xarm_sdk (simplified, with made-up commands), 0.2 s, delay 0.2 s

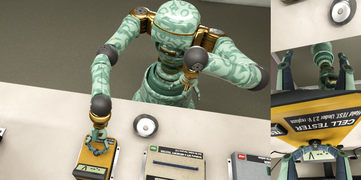R 673 -53 847, 59 13 -80, -19 98 2, 4, tips 0 -8 86, 0 7 87. L 395 140 948, 0 0 -100, 0 -100 0, 83, tips 0 50 96, 0 -49 97. Camera 845 166 1576, -51 -24 -82, -42 91 0
right.set_servo_cartesian([673.2, -52.7, 847.0, 178.8, 37.1, -169.6])
right.set_gripper_position(42)
right.move_thumb(0.0, -8.3, 85.5)
right.move_index(0.0, 6.8, 86.5)
left.set_servo_cartesian([395.4, 140.2, 948.4, 180.0, 0.2, 0.0])
left.set_gripper_position(850)
left.move_thumb(0.0, 49.7, 96.4)
left.move_index(0.0, -49.3, 96.7)

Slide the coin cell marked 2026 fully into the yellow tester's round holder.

right.set_servo_cartesian([673.4, -54.4, 860.8, 179.0, 37.0, -169.7])
right.set_gripper_position(82)
right.move_thumb(0.0, -11.5, 87.9)
right.move_index(0.0, 7.4, 87.0)
left.set_servo_cartesian([395.3, 140.0, 948.8, 180.0, 0.1, 0.0])
